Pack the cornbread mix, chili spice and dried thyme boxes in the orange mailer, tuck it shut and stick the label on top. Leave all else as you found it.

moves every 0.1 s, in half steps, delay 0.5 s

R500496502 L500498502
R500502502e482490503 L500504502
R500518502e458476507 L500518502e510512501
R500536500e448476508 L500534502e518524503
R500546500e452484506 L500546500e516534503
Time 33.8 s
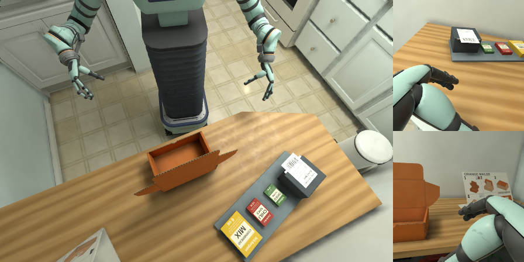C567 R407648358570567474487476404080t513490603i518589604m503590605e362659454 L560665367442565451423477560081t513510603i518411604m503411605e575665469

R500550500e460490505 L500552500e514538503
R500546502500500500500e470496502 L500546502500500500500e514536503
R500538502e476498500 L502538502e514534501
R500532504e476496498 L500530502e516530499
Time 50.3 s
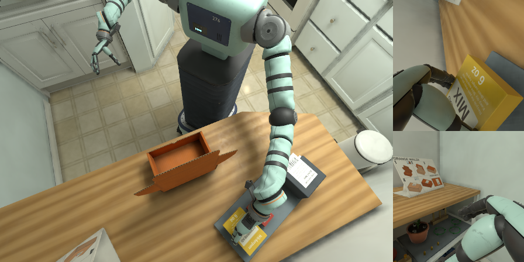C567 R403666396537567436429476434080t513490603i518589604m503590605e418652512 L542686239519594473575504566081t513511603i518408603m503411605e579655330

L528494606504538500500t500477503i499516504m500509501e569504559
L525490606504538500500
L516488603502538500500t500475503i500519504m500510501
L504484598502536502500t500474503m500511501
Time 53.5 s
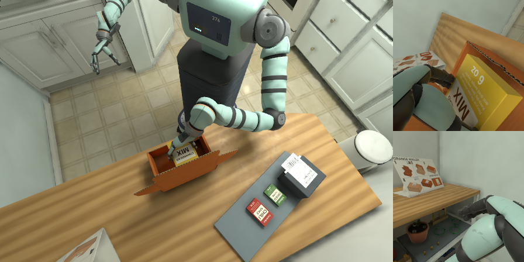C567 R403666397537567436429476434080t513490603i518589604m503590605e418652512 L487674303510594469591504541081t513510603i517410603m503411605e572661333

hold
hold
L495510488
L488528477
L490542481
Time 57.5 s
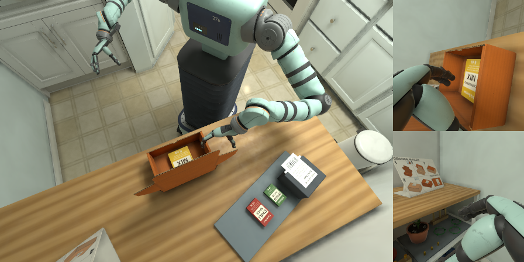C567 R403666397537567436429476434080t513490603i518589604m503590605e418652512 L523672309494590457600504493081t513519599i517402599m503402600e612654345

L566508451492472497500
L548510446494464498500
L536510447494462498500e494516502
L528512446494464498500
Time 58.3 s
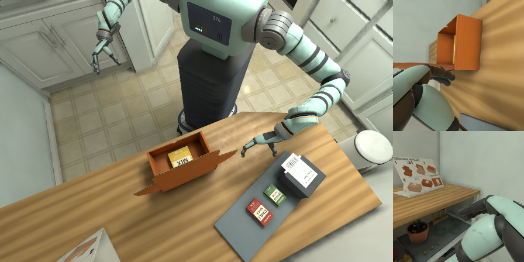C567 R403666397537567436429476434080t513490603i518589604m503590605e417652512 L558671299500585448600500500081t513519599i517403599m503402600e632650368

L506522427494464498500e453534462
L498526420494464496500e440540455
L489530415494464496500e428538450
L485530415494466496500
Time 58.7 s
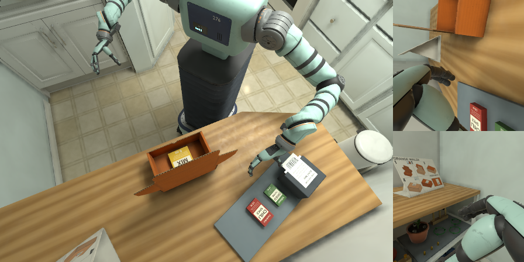C567 R403666397537567436429476434080t513490603i518589604m503590605e417652512 L563674287513584447597500523081t513519599i517403599m503402600e629653365

L484528423494470496500
L487522441494476498500
L493514460496484498500
L497506482
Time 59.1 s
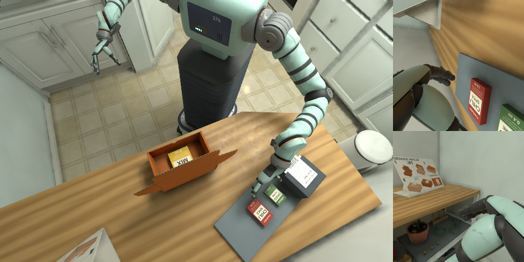C567 R403666397537567436429476434080t513490603i518589604m503590605e417652512 L564681268530581451586499552081t513519599i517403599m503402600e619659356

L500500496
L502500502498500500500
hold
hold
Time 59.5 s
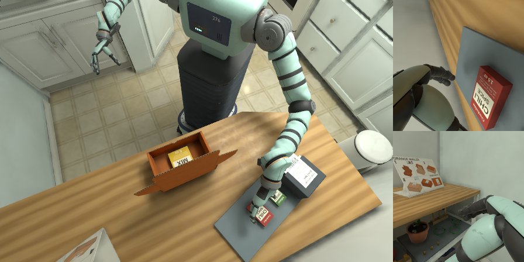C567 R403666396537567436429476434080t513490603i518589604m503590605e418652512 L561687253541580456573500568081t513519599i517403599m503402600e604664346

L500516500t499497501i500503502m500502502
L500532502500498500500t499492504i500509505m500507505
L502534502t500489505i500513505m500512504
L502530502t500491504i500514504m500513503
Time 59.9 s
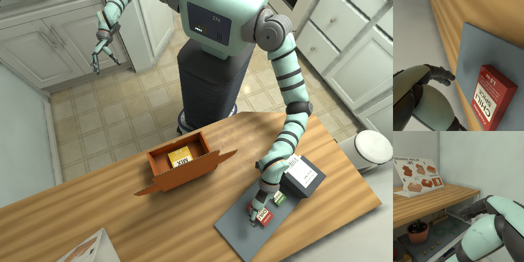C567 R403666397537567436429476434080t513490603i518589604m503590605e418652512 L561688252542579456572500569081t513519599i517403599m503402600e601665345

L500522502t500488502i500510502m500511501
L500514502t500490501i500509500m500511500
L500506502t500491500i500511500m500512500
Lt500490500i500511500m500512500
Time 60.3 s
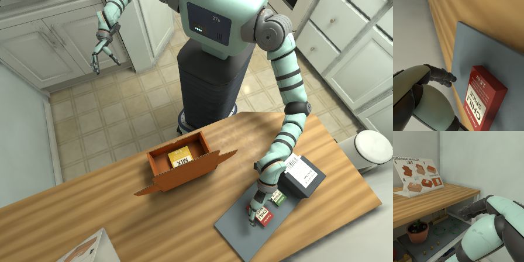C567 R403666397537567436429476434080t513490603i518589604m503590605e418652512 L561693252543579456572500570081t512514601i517408603m503407604e600666346

Lt500489500i501505500m500505500
Lt500496500i501505500m500505500
Li500502500m500502500
Lt500492500i500507500m500505499
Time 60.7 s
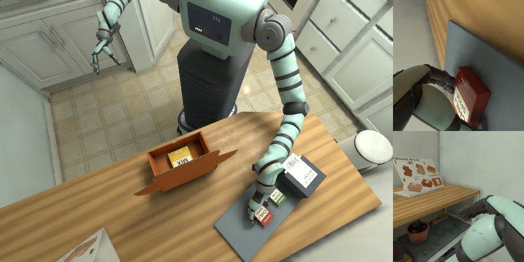C567 R403666397537567436429476434080t513490603i518589604m503590605e418652512 L561698252543579456572500570065t513501605i517423605m504422605e599668347

Lt501483499i500511499m500506499
Lt501481498i500512499m500507499
Lt501480498i500513499m500508499
Lm500509499
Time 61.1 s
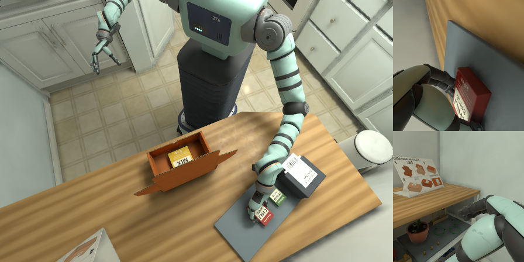C567 R403666397537567436429476434080t513490603i518589604m503590605e418652512 L561698252543579456572500570053t513494605i517429605m504429605e599668347

hold
Li500513498
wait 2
L502474502500502500500
L502452506502504500500
L498448528504502502500
L496456554506500504500
L494476581510500505500
L494494599512500505500
L492502607514498503500
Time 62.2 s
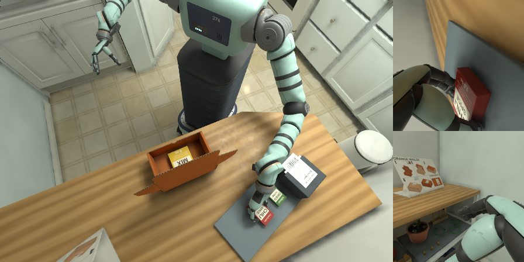C567 R403666396537567436429476434080t513490603i518589604m503590605e418652512 L561696252543579456572500569050t513493605i517431605m503431606e600667347

L490500607516496503500
L486492603516494503500
L484484602516490503500
L481476594516484501500e492510503
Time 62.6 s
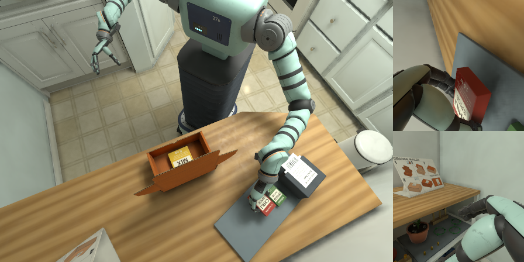C567 R403666396537567436429476434080t513490603i518589604m503590605e418652512 L560688263540582459573498568050t513493605i517431605m503431606e606667350

L479470584516482497500e479506486
L476464572516478495500e473494468
L471460564514476495500e476470446
L450456558510482495500e483422415
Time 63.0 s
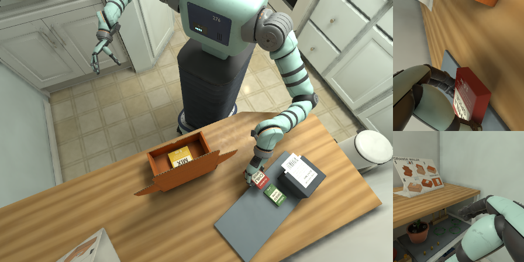C567 R403666397537567436429476434080t513490603i518589604m503590605e418652512 L558688286539586468572493570050t513493605i517431605m503431606e612669358

L430456550506490498500t500480497i500512499e479378393
L420466530502504502500e461400413
L417480513498516506500
L420488498495522508500
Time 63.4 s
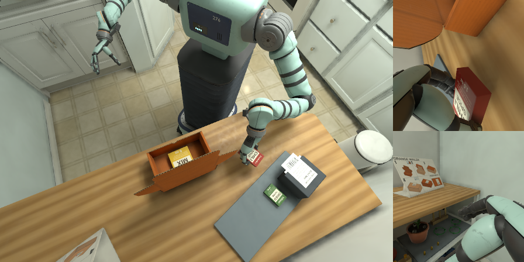C567 R403666397537567436429476434080t513490603i518589604m503590605e417652512 L553682305543589483562484577050t513493605i517431605m503431606e609670357

L427494492493524509500
L435498487491524507500
L437500487486522505500
L439502487484518503500
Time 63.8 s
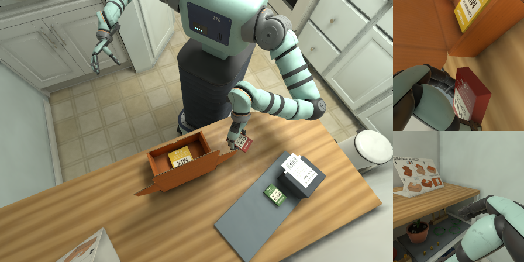C567 R403666396537567436429476434080t513490603i518589604m503590605e418652512 L539674315546588489557481580050t513493605i517431605m503431606e603651338

L441502485484516501500
L440502483484516501500
L440502483484518499500e456518501
L439502485486520499500e458514501
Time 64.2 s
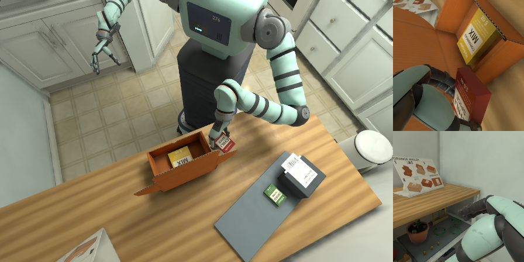C567 R403666397537567436429476434080t513490603i518589604m503590605e418652512 L522673313539589477570487570050t513493604i517431605m503431606e590657335

L439504485486520499500e465498493
L441502485488522499500
L447502484490522499500
L459500487494518500500
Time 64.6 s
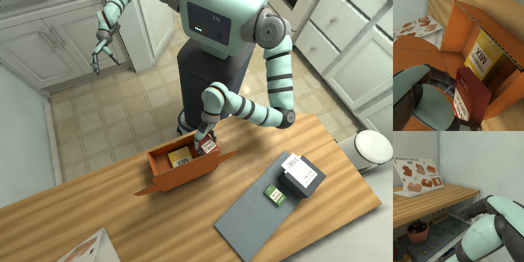C567 R403666397537567436429476434080t513490603i518589604m503590605e418652512 L509674309535586462578495562050t513493604i517431605m503431606e580662335

L473498492496512500500
L488498497
L498498500500504502500
L502496502500502502500
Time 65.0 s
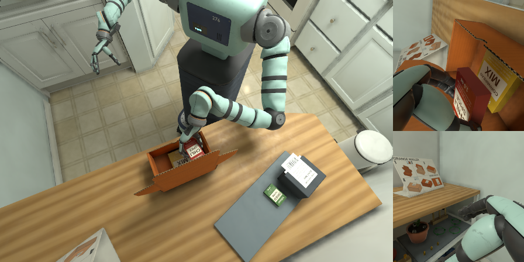C567 R403666397537567436429476434080t513490603i518589604m503590605e418652512 L495675305530581449587499550050t513493604i517431605m503431606e572662334

L502496502
L500500498
L495512484
L490528475
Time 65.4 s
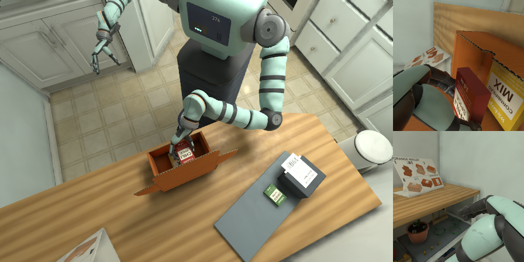C567 R403666397537567436429476434080t513490603i518589604m503590605e418652512 L488676303526578444591499542050t513493604i517431605m503431606e568660332

L492544481500502500500
L497556490
L502554498
L502542502
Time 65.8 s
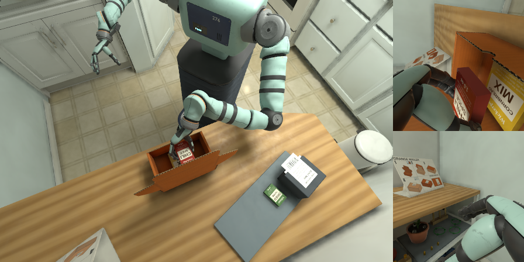C567 R403666397537567436429476434080t513490603i518589604m503590605e418652512 L488676302525579444591500541050t513493604i517431605m503431606e569660332

L502530502
L502518502
L502508502
hold
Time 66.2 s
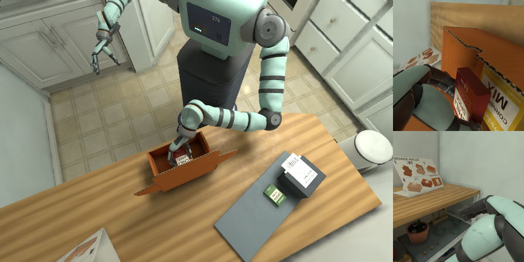C567 R403666397537567436429476434080t513490603i518589604m503590605e418652512 L486684298525579444591500541050t513493604i517431605m503431606e569662333

hold
Lt500485499i500509499m501506499
Lt500495500i500503500m500502500
L504494502t500501500i500499500m500499500
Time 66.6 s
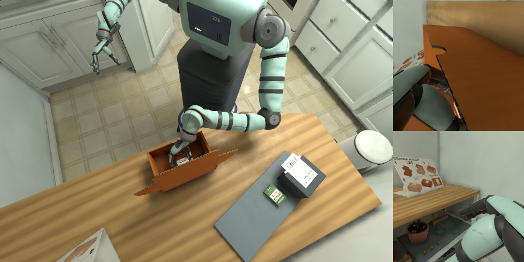C567 R403666397537567436429476434080t513490603i518589604m503590605e418652512 L486693298525579443591500540050t513493604i517431605m503431606e570665335

L504488502t500501500
L502466500t500501500i500498500m500498500
L506442502t500502500i500498500m500497500
L525430508504508498500t500505500i500494500m500493500e521468480
L549434512508516495500t500510500i500489500m500489500
L574452516510524495500t500510500m500488500
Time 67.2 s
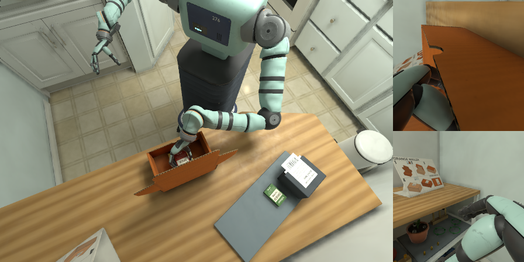C567 R403666397537567436429476434080t513490603i518589604m503590605e418652512 L486693298525579443591500540053t513495604i518430605m504430606e570665335

L592470521511530493500i500492500
L598480524513534493500t500502500
L598484524515534493500i500498500m500499499
L598484522515534493500
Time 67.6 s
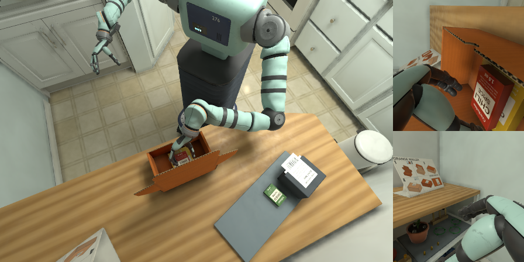C567 R403667397537567436429476434080t513490603i518589604m503590605e418652512 L488683299524579444592499538058t513498605i518427605m504426606e572661333

L596484522516532495500
L600486520518530495500
L604488516518526495500e589412561
L605496504514516497500
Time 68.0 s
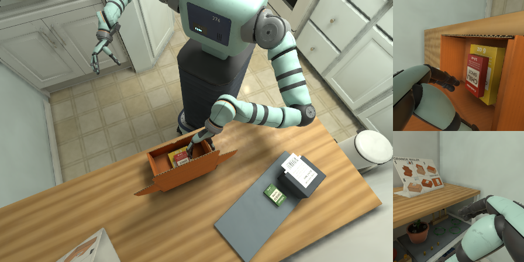C567 R403666397537567436429476434080t513490603i518589604m503590605e418652512 L506676303515582445598493516080t513507604i518415605m504415606e593651333

L602506490510504497500
L584516473506488498500
L565524459502472498500
L545526454498466498500
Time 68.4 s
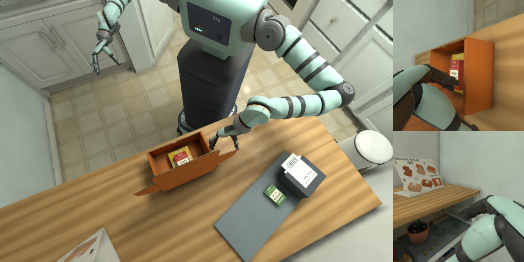C567 R403666397537567436429476434080t513490603i518589604m503590605e418652512 L530673308506588454598487488080t513507604i518415605m504415605e617634342

L529526458496464500500
L521524458494464502500
L519524458492464503500
L519522458492464503500
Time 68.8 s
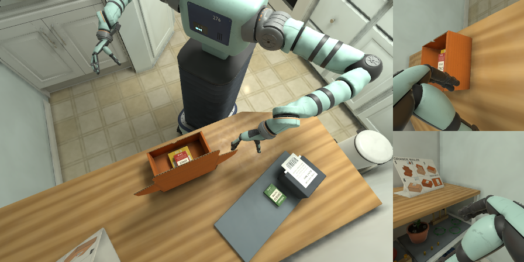C567 R403666397537567436429476434080t513490603i518589604m503590605e418652512 L549675305507591459599487489080t513507604i518415605m504414605e629618354

L519520456492464505500
L522520452493464507500
L526518450493464507500
L534516445492464505500
